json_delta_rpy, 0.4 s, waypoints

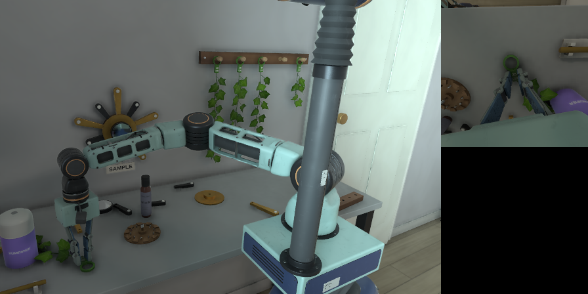R 359 522 26, 1 0 -100, -25 97 0, 16. Base. Camera -498 604 635, 81 -49 -32, -50 -86 5

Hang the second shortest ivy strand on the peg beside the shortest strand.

{"arm": {"position": {"x": 0.6, "y": -4.7, "z": 147.7}, "rotation": {"roll": 0.8, "pitch": -4.3, "yaw": -9.6}, "grip": 0.09}, "base": {"forward": -0.1, "left": -0.1, "turn_left": 0.0}}
